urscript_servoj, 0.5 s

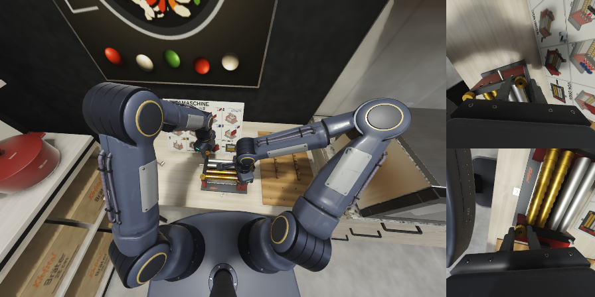R joints 24 43 62 131 -64 64 -18, 306 -97 980, 0 0 -100, 98 21 0, 25. L joints -38 45 -22 99 -5 46 83, 454 51 980, 0 0 -100, 85 -52 0, 38. Torso joints 592. Base. Head -3 55. Camera 45 -5 1595, 57 -3 -82, -6 -100 0
servoj([0.4156, 0.7581, 1.0753, 2.2826, -1.1221, 1.1145, -0.3188]) # right
rq_move(198) # right
servoj([-0.6650, 0.7782, -0.3792, 1.7254, -0.0887, 0.8037, 1.4548]) # left
rq_move(166) # left
set_torso([0.592])
set_base([0.000, 0.000, 0.0000])
set_head([-0.0597, 0.9586])

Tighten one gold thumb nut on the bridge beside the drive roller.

servoj([0.3955, 0.7422, 1.0440, 2.2812, -1.1107, 1.0899, -0.1814]) # right
rq_move(255) # right
servoj([-0.6288, 0.7701, -0.3266, 1.7228, -0.1398, 0.8108, 1.2936]) # left
rq_move(213) # left
set_base([0.000, 0.000, -0.0004])
set_head([-0.0580, 0.9581])
